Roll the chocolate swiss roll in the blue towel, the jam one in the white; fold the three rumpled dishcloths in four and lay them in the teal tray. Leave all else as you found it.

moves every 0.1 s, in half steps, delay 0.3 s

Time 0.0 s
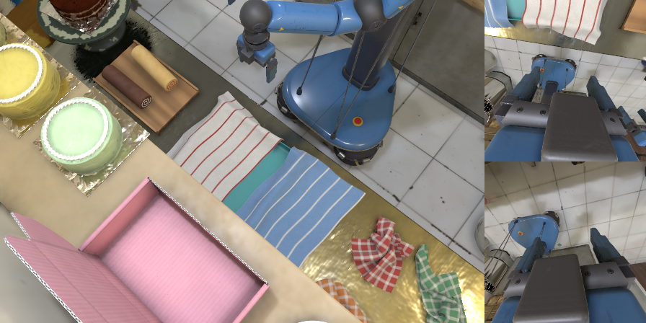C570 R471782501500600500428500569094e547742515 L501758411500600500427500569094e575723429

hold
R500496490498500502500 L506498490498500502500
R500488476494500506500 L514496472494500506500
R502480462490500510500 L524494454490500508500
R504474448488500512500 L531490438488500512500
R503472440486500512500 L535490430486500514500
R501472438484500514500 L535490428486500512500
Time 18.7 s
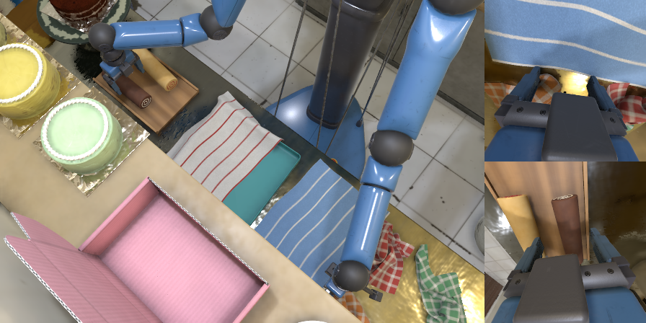C570 R396788423500600500433500425094e472744442 L555811265500600500566500575094e580730338

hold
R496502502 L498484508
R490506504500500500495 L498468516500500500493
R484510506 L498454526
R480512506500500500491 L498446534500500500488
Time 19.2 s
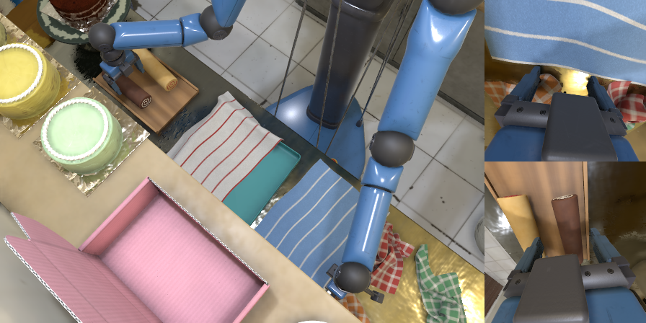C570 R396788423500600500433500425094e472744442 L555810265500600500566500575094e580729337

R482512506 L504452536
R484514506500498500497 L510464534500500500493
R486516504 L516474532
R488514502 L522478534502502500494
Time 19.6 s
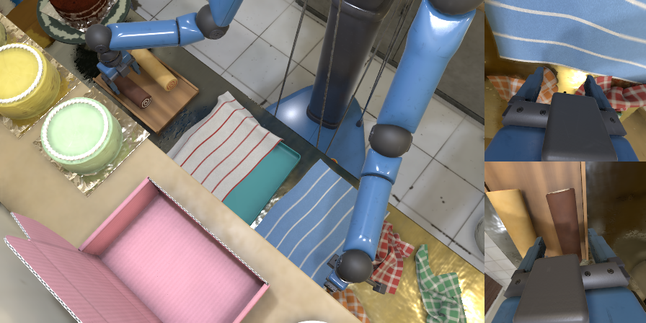C570 R392791424500600500434500425085e470742442 L555800271500600500566500575082e582735345

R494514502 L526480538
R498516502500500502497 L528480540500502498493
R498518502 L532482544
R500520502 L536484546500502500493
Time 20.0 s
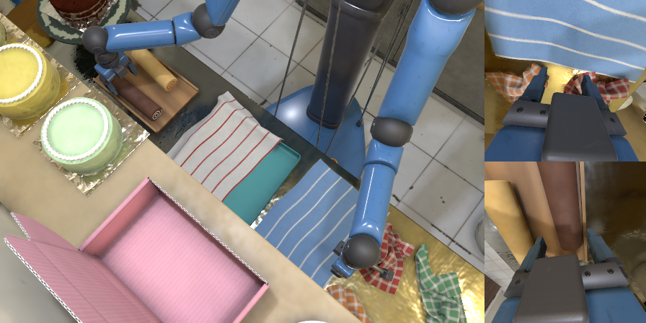C570 R390794425501600500434500425082e467741442 L559794278500600500567500574069e585740353

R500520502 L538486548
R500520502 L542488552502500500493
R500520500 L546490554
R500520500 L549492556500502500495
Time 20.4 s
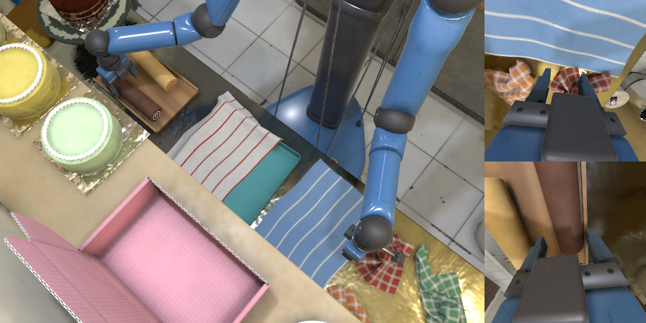C570 R389799425500600500434500425079e467741442 L566790288500600499568501573055e589745362

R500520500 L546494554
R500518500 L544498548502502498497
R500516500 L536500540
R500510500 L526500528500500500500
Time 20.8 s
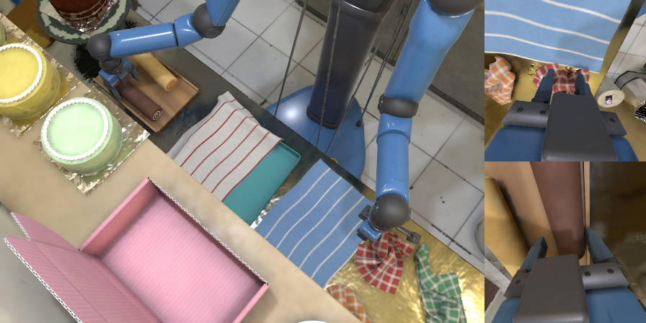C570 R389803425500600500434500425079e467741442 L577788300500600499568501573043e594749374

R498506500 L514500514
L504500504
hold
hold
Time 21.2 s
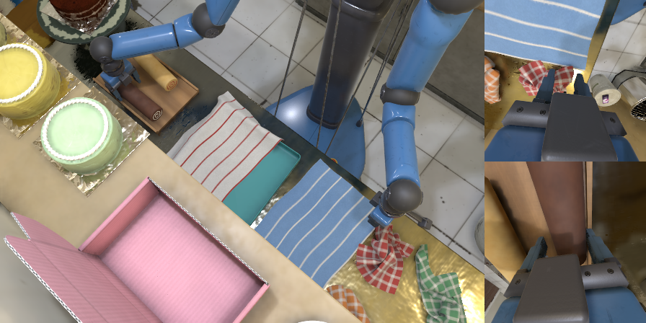C570 R389806425500600500434500425079e467741442 L584788308500600500569500573040e597750383

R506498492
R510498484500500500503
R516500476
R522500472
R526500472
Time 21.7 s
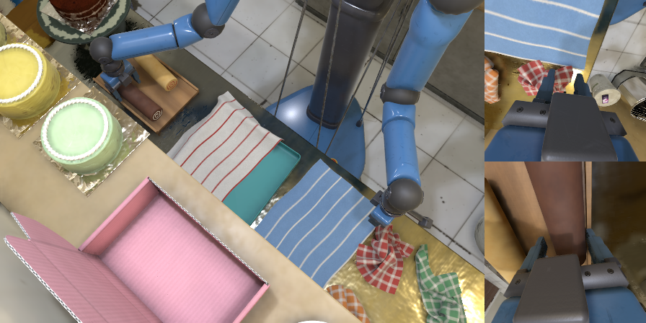C570 R389806424500600500434500425079e467741442 L584788308500600500569500573040e597750384

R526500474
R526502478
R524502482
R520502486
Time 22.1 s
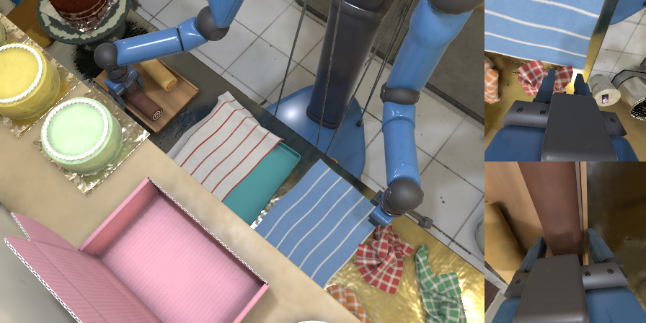C570 R394806419500600500434500425082e471743440 L584788308500600500569500573040e597750384

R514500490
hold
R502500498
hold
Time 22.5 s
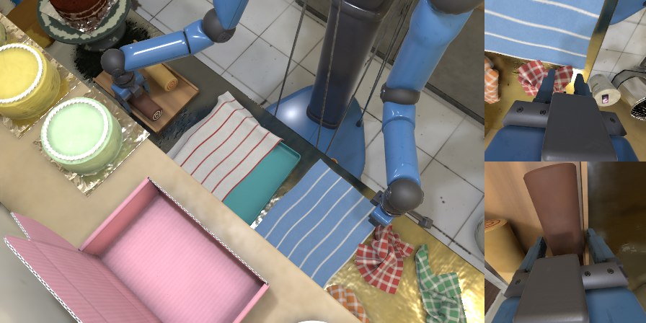C570 R399807414500600500434500425082e475744440 L584788308500600500569500573040e597750384

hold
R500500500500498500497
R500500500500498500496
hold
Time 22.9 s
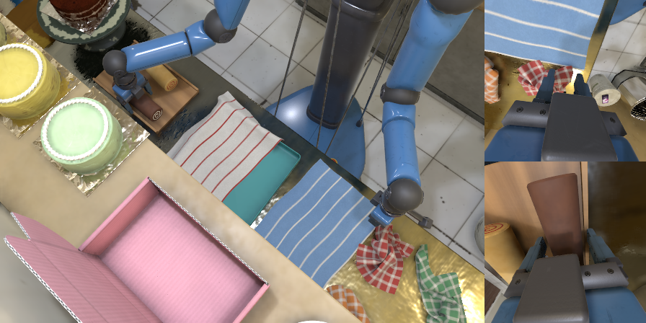C570 R400807414500600500434500425082e475744440 L584788308500600500569500573040e597750384

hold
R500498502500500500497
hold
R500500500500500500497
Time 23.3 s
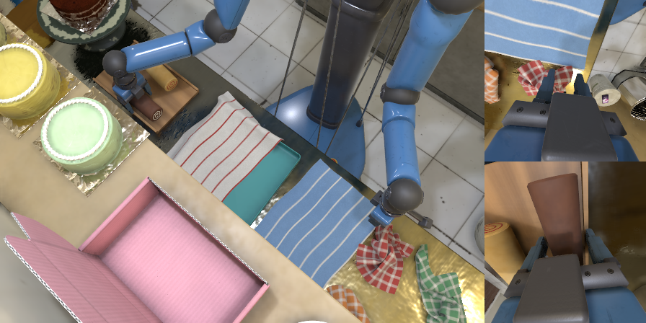C570 R400807414500600500435500424078e475744440 L584788308500600500569500573040e597750384

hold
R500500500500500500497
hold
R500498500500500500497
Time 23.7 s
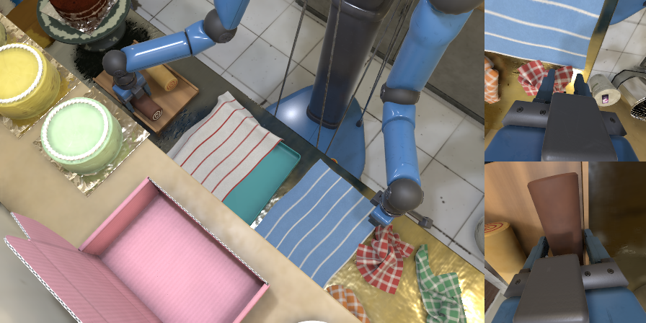C570 R400807414500600500435500424072e475744440 L584788308500600500569500573040e597750384

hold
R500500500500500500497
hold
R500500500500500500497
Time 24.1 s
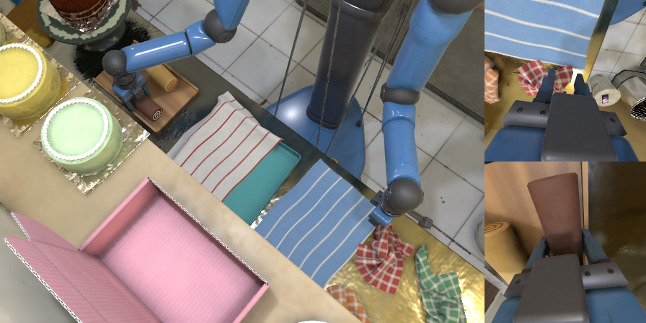C570 R400807414500600500435500424066e475744440 L584788308500600500569500573040e597750384

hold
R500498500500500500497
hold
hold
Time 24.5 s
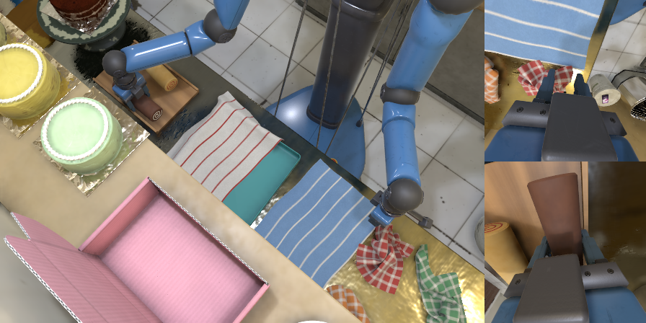C570 R400807414500600500435500424060e475744440 L584788308500600500569500573040e597750384

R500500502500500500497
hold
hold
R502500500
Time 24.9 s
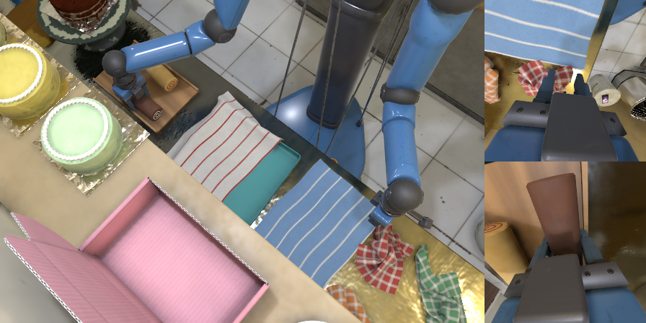C570 R400807414500600500435500424056e475744440 L584788308500600500569500573040e597750384

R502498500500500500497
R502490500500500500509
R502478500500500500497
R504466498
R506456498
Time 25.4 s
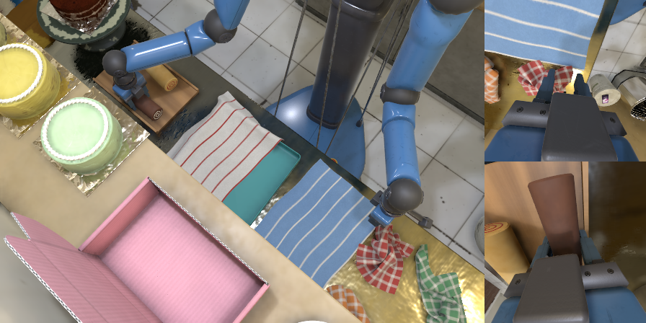C570 R400807414500600500435500424053e475744440 L584788308500600500569500573040e597750384

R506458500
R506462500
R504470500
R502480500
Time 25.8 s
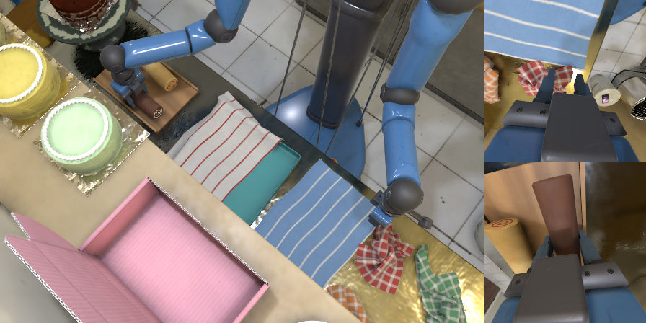C570 R401799413500600500435500424052e476745440 L584788308500600500569500573040e597750384

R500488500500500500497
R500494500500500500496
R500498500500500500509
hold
